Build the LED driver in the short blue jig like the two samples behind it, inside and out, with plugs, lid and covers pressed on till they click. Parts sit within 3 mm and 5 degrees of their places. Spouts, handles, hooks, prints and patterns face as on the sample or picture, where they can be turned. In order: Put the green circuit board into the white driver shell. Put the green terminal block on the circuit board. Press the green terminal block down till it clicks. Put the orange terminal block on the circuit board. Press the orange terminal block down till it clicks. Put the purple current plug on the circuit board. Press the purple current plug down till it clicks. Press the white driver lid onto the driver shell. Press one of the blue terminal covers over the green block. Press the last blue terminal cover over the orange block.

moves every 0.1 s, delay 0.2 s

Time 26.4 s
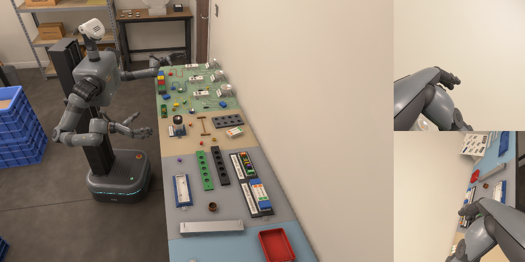C541 R437696492581492558558528423096t517487622i529606624m506607625r482607621e315739515 L470695661559488420430541442096t517513622i529394624m506393625r482393621e343743689

hold
Lm500502500
Lm500519499r501511502
Lm500544486r504542495
Li500501500m500555464r505563468
Lm500541458r504551450
Lm500517470r501523457
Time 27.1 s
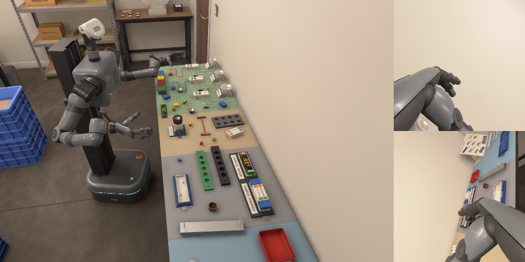C541 R437696492581492558558528423096t517487622i529606624m506607625r482607621e315739515 L470695661559488420430541442080t517513622i529395624m506439609r486438613e343743689

Lm500504487
Lm500501494r500501493
Lm500500495r500499495
Rm500498500
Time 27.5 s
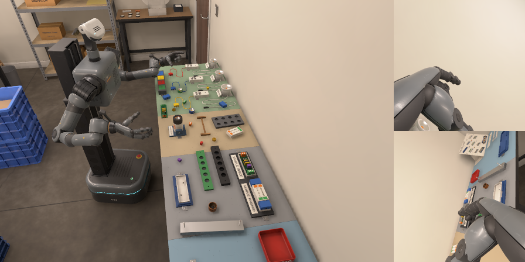C541 R437696492581492558558528423096t517487622i529606624m506607625r482607621e315739515 L470695661559488420430541442071t517513622i529395624m506456578r487461570e343743689

Rm500481499r501490501
Rm500456486r504458495
Ri500499500m500445464r505437468
Rm500459458r503450449
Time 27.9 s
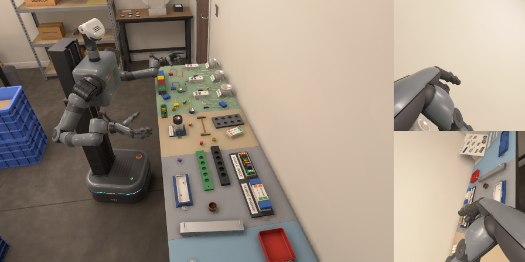C541 R437696492581492558558528423091t517487622i529606624m506584622r484590622e315739515 L470695661559488420430541442071t517513622i529395624m506456575r487460567e343743689

Rm500482470r501478455
hold
Rm500499494r500500492
Rm500500495
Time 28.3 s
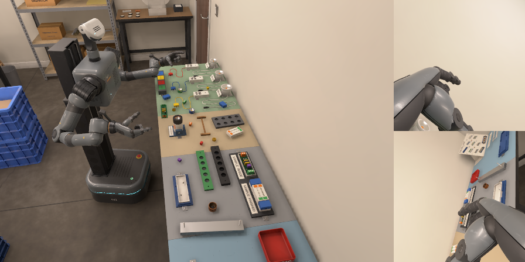C541 R437696492581492558558528423070t517487622i529605624m506544580r487540570e315739515 L470695661559488420430541442071t517513622i529395624m506456575r487460567e343743689

R500497500 L500498500
R500491500e500491500 L500491500e500491500
R500484500e500483501 L500483500e500482499
R500478500e500478500 L500477500e500478500
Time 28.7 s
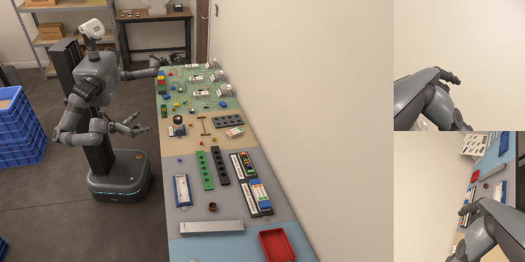C541 R437694492581492558558528423070t517487622i529605624m506544575r487540567e315738514 L470693661560488421430541442071t517513622i529395624m506456575r487460567e344741689

R500474500e500477496 L500474500e501477503
R500475500e500478497 L500475500e501478502
R500479500e500480500 L500479500e500480500
R500480500e500480500 L500480500e500480500
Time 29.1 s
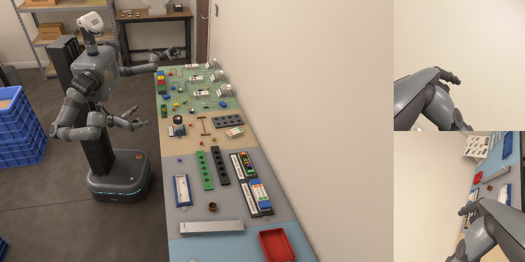C541 R437683492581492558558528423070t517487622i529605624m506544575r487540567e315728513 L470682661559488420430541442071t517513622i529395624m506456575r487460567e344731690

R500480500e500480501 L500481500e499480500
R500483500e500481503 L500483500e498481497
R500490500e499485506 L500490500e498485496
L500497500
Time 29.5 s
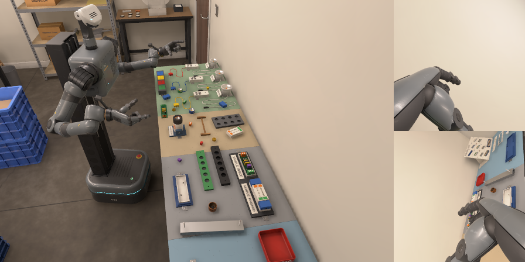C541 R437675493581492558558528423070t517487622i529605624m506544575r487540567e315719514 L470674661560488421430541442071t517513622i529395624m506456575r487460567e344723690

hold
hold
hold
hold
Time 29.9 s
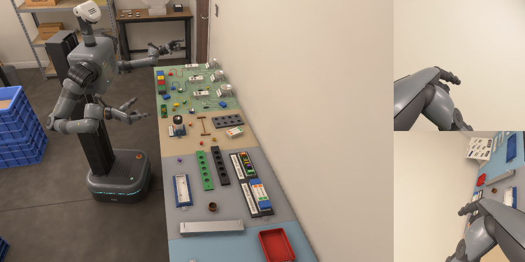C541 R437674492581492558558528423070t517487622i529605624m506544575r487540567e315717515 L470673661559488420430541442071t517513622i529395624m506456575r487460567e343721689

R504498498504500498500t500505501i499490501 L504503499503497501500t500495501i499510501
R510496495509500495500t500510502i499485502 L509509498507493503500t500490502i499515502
R519493489517501490500t500511501i499485501 L518518497512486505500t500489501i499515501
R528490484526502485500t500512500i499487500 L525524496518479508500t500488500i499512500
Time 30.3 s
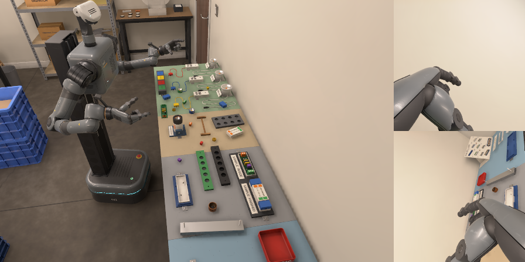C541 R439673491581485557559531425060t517492623i528595625m506544575r487540567e317719514 L472675660564493423432543440061t517508623i528405625m506456575r487460567e344722688

R536488479534503480500t500512500i499489500 L529528500524473511500t500488500i500504500
R542486476539503477500t500513500i499489500 L529530505528469512500t500494500i500503500e524515478
R545487478542502477500t500514500i500495500e561519513 L523527511530468514500
R547488481544501478500i500495500e555509506 L517524517531470516500t500492500i499510499m500501499r500500499
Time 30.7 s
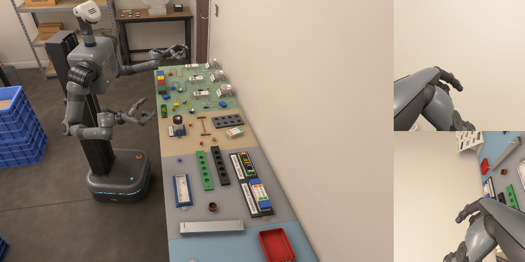C541 R453666481571439536568545442037t517507624i527580625m506544575r487540567e339729519 L485688661586526456449556435043t517494624i527414625m506456575r487460567e353728678

R549490486545499479500t500503500i500494499e556504507 L510526522533480521500t500498500i500501500m500501500r500499500
R551492493545497480500t501517497i498477495m500500497r500500498e563502518 L507530524533492526500t500493500i500506500r500500499
R554492504545493482500t499500500i500499500m500501500r500500499 L505533520528505528500t500501500i501496500r500500501
R557491515544489483500t500507499i500497499m500501500 L502534513522514528500
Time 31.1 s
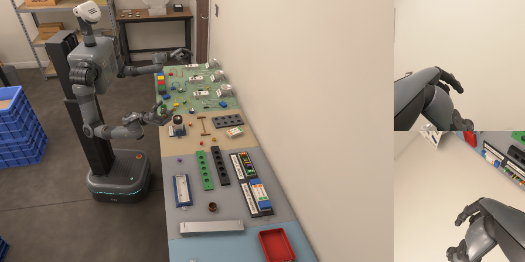C541 R474660473545412485585547477020t517519623i525568624m506544574r487540566e366732525 L490702671579562504447570453035t517490624i527419625m506457575r487459566e362725688

R559492527541485487500t499494501i501511502m500500502r500500501 L496531505517519527500
R559494538537481492500 L492528501513521525500
R555501544531479497500 L489523498509519521500
R551507547525479502500e520484471 L488518496505515517500
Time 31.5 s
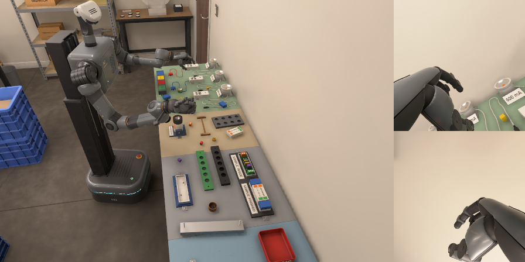C541 R499657482537427443593529522021t517520623i526572625m506544575r487540566e388727530 L488717676550586509415551489038t517491624i527417625m506457575r487460567e364706709

R547513550521479507500e516483466 L491513497503510512500
R543520551519479510500e516482471 L494507499502506507500
R538525553517480514500e516481476 L497503499500503503500
R533529553516482517500e517479478
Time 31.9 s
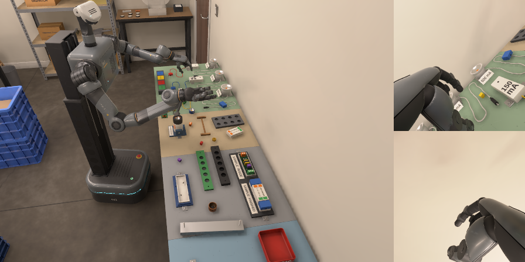C541 R521663504560451437578521559024t516518623i526574625m506544575r487540567e397720521 L484723675535594507406534507038t517491624i527416625m506457575r487460567e365694716

R527535553514483520500
R522540552512484522500
R514544551509485524500
R505546550507486526500
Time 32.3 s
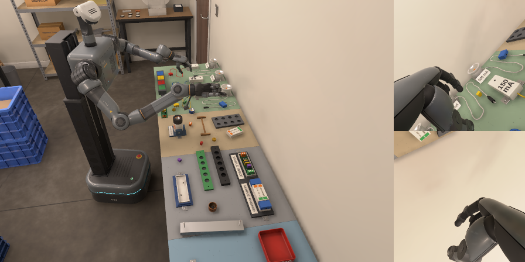C541 R535678529584484448554524581024t516518623i526574625m506544575r487540567e404711513 L483723675534594506406534508038t517491624i527416625m506457575r487460567e365693716

R496548550505485528500e513482492
R488547550503485528500
R480544549500484528500
R473541548499482527500
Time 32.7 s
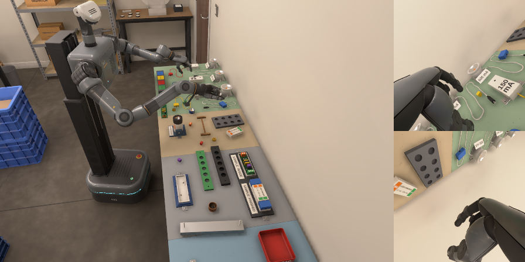C541 R535700552592523468524534591024t516518623i526574625m506544575r487540567e410704511 L483723675534594506406534507038t517491624i527416625m506457575r487460567e365694716

R466537547499480526500
R459532546498479526500
R453526544497477524500
R448522543498476523500
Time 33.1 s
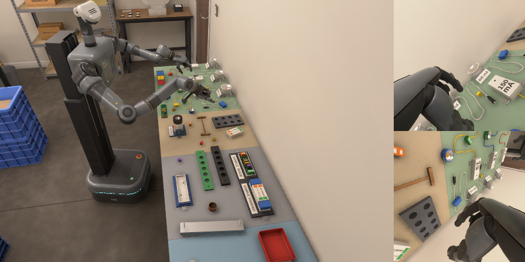C541 R520718574582557492482539591024t516518623i526574625m506544575r487540567e415699511 L483723674534594506406534507038t517491624i527416625m506457575r487460567e365694716

R444516539498474522500e506499511
R441512534498472521500
R438508528498471521500
R435507523498469520500
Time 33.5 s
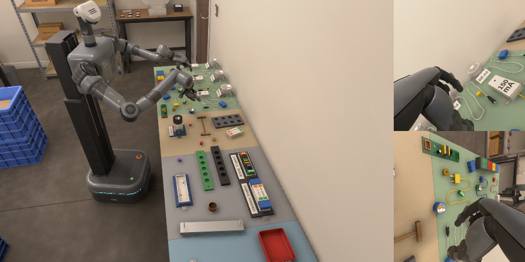C541 R495727591558580516438530573024t516518623i526574625m506544575r487540567e417698515 L483723675534594506406534507038t517491624i527416625m506457575r487460567e365694716

R433507516498468520500
R434509508498468520500
R442510501498471517500e501499503
R452512497498475514500e505490496
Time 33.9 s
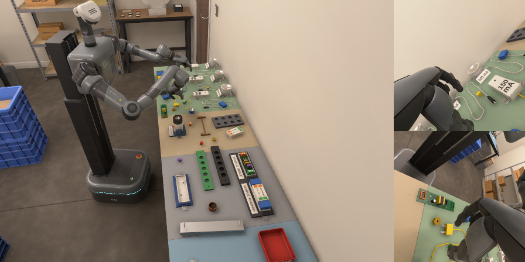C541 R468730599526592531409512540024t516518623i526574625m506544575r487540567e418698518 L483723675534594506406534507038t517491624i527416625m506457575r487460567e365694716

R468514496499483511500e506487495
R481517496499490507500e504491497
R491517498e501497499
R498515499500499501500
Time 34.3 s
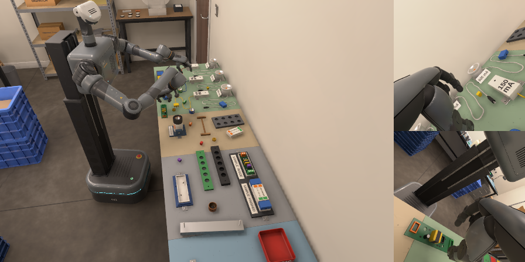C541 R448737597497595532400494507024t516518623i526574625m506544575r487540567e419695517 L483723675534594506406534507038t517491624i527416625m506457575r487460567e365693716

R500510499
R500506500
R500503500
hold
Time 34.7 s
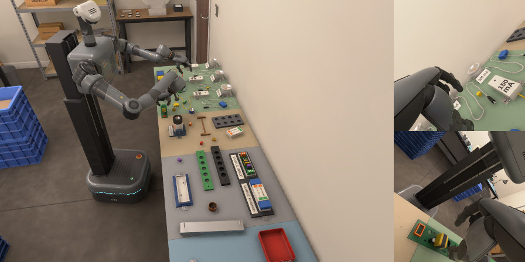C541 R447742597495595532400493506024t516518623i526574625m506544575r487540567e419696517 L483723675534594506406534507038t517491624i527416625m506457575r487460567e365693716

R500500500
hold
R500501500t501503500i500497500
R499505501t501506500i500495500
R498511503
R498518505t500504500i500495500
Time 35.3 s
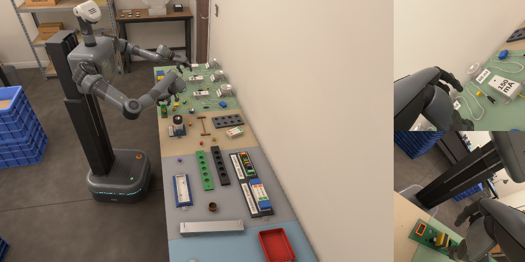C541 R447743597495595532400493506020t517521623i526572625m506544575r487540567e419696517 L483723675534594506406534507038t517491624i527416625m506457575r487460567e365693716

R498523506t500504500i500495500
R498519505500499500500i500495500
R499512503t500504500i500495500
R499505502t500499500i500495500
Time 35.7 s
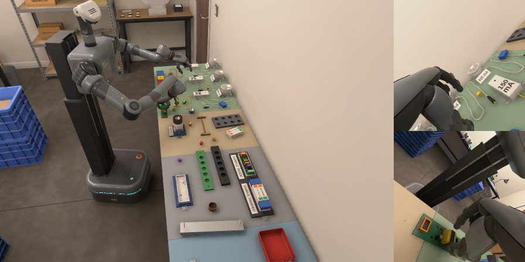C541 R446752600495595532400493505012t517526624i525565625m506544575r487540567e418699520 L483723675534594506406534507038t517491624i527416625m506457575r487460567e365693716

R499502501t500503499i500497499m500500499
Rt501508498i500493497m500500497r500500498
Rt501514497i499489496r500500497
Rm500500497
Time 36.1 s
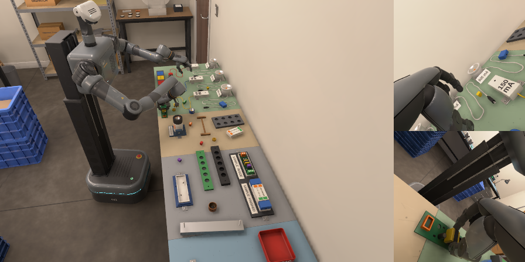C541 R446753600495595532400493505012t517525623i525564625m506544575r487540566e418700521 L483723674534594506406534507038t517491624i527416625m506457575r487460567e365693716

Rt502513497m500500497r500500497
Ri499488496m500500497r500500497
Rm500500497r500500497
R501499500
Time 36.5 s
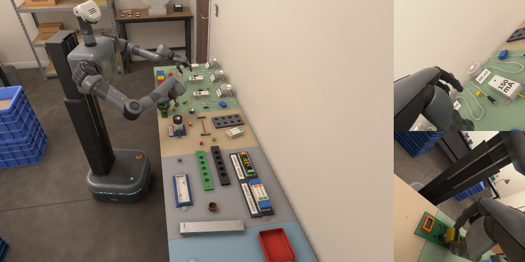C541 R446753600495595532400493505010t516527623i525563624m506544570r487540562e418700521 L483723675534594506406534507038t517491624i527416625m506457575r487460567e365693716

R502495500500501500500t503512497m500500497r500500497
R503489501500502500500
R506479501499505499500m500500497r500501498
R509469501497508498500
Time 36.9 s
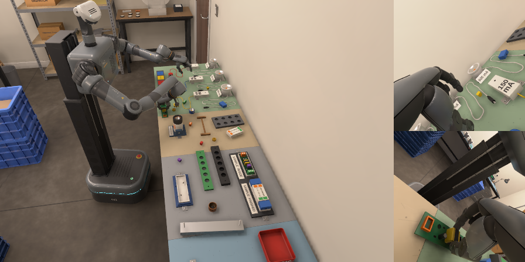C541 R447751600495595532400493506010t516527623i525563624m506544567r487540559e418699521 L483723675534594506406534507038t517491624i527416625m506457575r487460567e365693716

R511461497495515498500m500501498r500501499
R514456491494521497500
R515458481495524496500e498483472
R515464470496525496500t503512497m500500499r500501499
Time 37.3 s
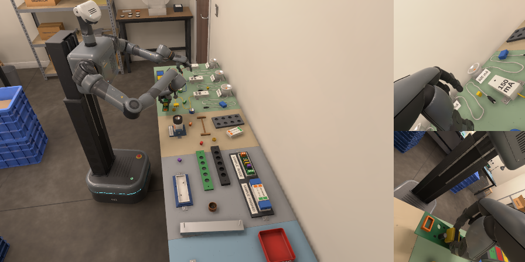C541 R452735599505597525404498528010t516527623i525563624m506545564r487542557e420694515 L483724675534594506406534507038t517491624i527416625m506457575r487460567e365693716

R514473460496525496500
R513481454497525496500
R511489450498525496500
R509495447499525497500
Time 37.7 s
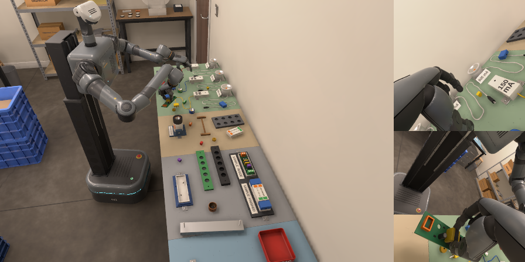C541 R459722582520597514422506562010t516527623i525563624m506545563r486542557e413688499 L483723675534594506406534507038t517491624i527416625m506457575r487460567e365693716

R509499446499525497500
R509500446500525496500
R509500446501525496500
R509500445501526497500
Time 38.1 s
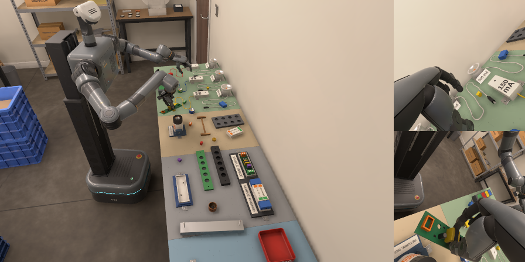C541 R464721558528596504452510587010t516527623i525563624m506545563r486542557e397685483 L483723674534594506406534507038t517491624i527416625m506457575r487460567e365693716

R509500445501526497500e461483477
R509500445502526497500
R509500444503526497500
R509500444503525497500
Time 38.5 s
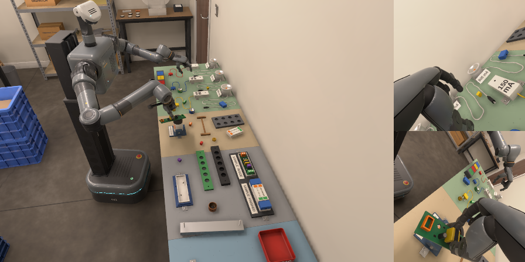C541 R467721537532595496485510598010t516527623i525563624m506545563r486542557e384681474 L483723674534594506406534507038t517491624i527416625m506457575r487460567e365693716

R510499444502525498500
R510499444502526498500
R510500444503526498500
R509500444503526499500
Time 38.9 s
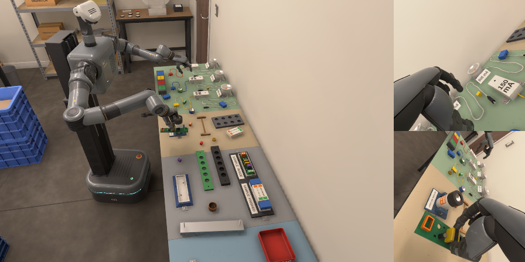C541 R472721509532594486529504596010t516527623i525563624m506545563r486542557e368673469 L483723674534594506406534507038t517491624i527416625m506457575r487460567e365693716

R510499444502526499500
R510499445501526500500t504513497e495489498
R510499446501526500500
R510499446501525500500
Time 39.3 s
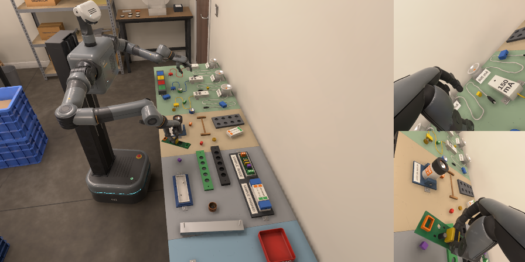C541 R477721484525594479564500577010t517527623i525563624m506545563r486542557e363669468 L483723674534594506406534507038t517491624i527416625m506457575r487460567e365694716

R510501446501525501500
R510504447500526501500
R510509448499526502500
R510514451499525502500
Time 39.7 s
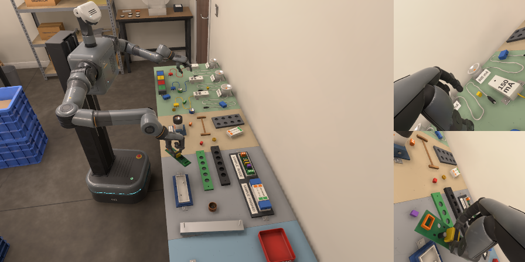C541 R481722459514595473589500546010t517527623i525563624m506545563r486542557e366670468 L483723674534594506406534507038t517491624i527416625m506457575r487460567e365694717

R509524458498525502500
R507533467497524503500
R505537480496519503500
R503535493496513502500
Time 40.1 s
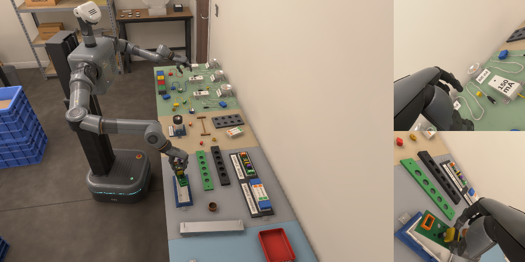C541 R484732440499595469599504510010t517527623i525563624m506545563r486542557e374678470 L483723674534594506406534507038t517491624i527416625m506457575r487460567e365694717

R502527500498507501500
R501517502499503501500
R500508501
hold
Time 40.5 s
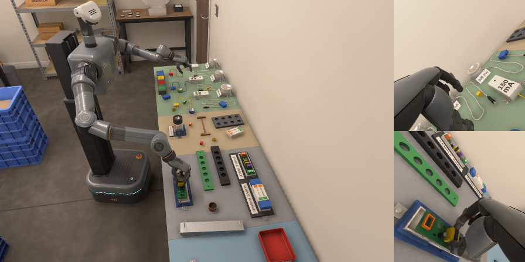C541 R485743438492594467600507496010t517527623i525563624m506545563r486542557e378684473 L483723675534594506406534507038t517491624i527416625m506457575r487460567e365694717

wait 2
R500500501
R502502502
R504503503500499501500
R503503502
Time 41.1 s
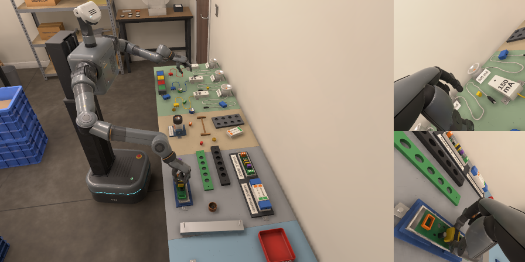C541 R485744438492594466600507496010t517527623i525563624m506545563r486542557e379685474 L483723675534594506406534507038t517491624i527416625m506457575r487460567e365694717

R501504501500499500500
R500505501
R500504500
R502502500
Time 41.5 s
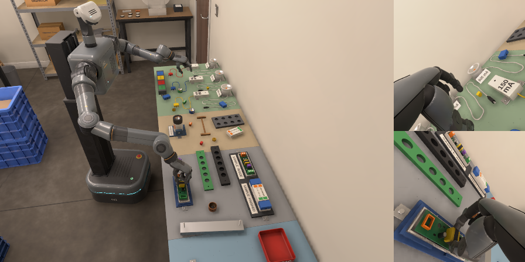C541 R486746439492594466600508498010t517527623i525563624m506545563r486542557e380686475 L483723675534594506406534507038t517491624i527416625m506457575r487460567e365694717

R503501500
R501501500500500496500t502513497
R497501500501500490500
R495501499502500490500
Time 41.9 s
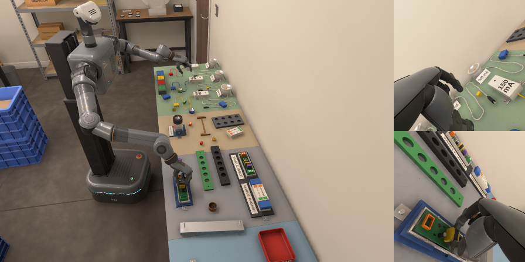C541 R487747439492594466600508498010t517527623i525563624m506545563r486542557e381687475 L483723674534594506406534507038t517491624i527416625m506457575r487460567e365694717

R496502499501500493500
R498504500500500496500
R499505501
R500505500
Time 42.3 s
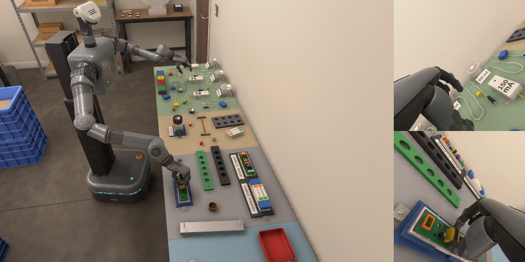C541 R486748439505595468600494498010t517527623i525563624m506545563r486542557e374688474 L483723674534594506406534507038t517491624i527416625m506457575r487460567e365694717

R500505500
hold
hold
R499501500t502511497i499490497 L499500497501504501500
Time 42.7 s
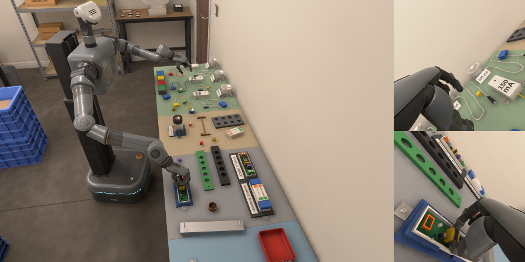C541 R486751439505595468600494498010t517527623i525563624m506545563r486542557e374689474 L483723674534594506406534507038t517491624i527416625m506457575r487460567e365694717

Rt501505499i500495499 L499501492502508501500
R500501500t500499500i500501500 L499501484504515500500
R500500500t500499500 L499502478505521500500
R500499500t500498500i500502500 L498502474506524501500
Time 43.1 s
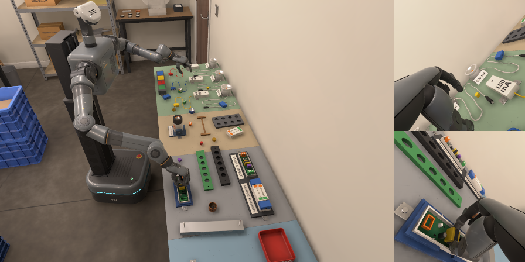C541 R486751439505595468600494498011t517527623i525564625m506545563r486542557e374689474 L483724672534594505407532516038t517491624i527416625m506457575r487460567e366690718

R500497500t500498500i500502500 L498502473506525501500
R500493500t500496500i500504500 L498502474505525501500
R500487500t500491500i501510500m500499505r500499504 L498502474505525501500
R500476500501499498500i501510500m500500506r500498506 L498502474505525500500
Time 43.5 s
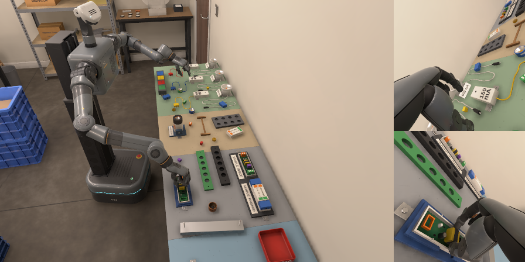C541 R486750439505595468600494498015t517524623i525567625m506545563r486542557e374689474 L482725660534594502419529552038t517491624i527416625m506457575r487460567e373676722

R500466502502498497500m500500506r500498507 L498503475505525500500
R498458511503497495500m500500506r500499505 L498504476505525500500
R497454523503496493500m500500505r500500504e480473490 L499504476506525499500
R496461537503495493500m500500504e477478493 L498505475506526499500
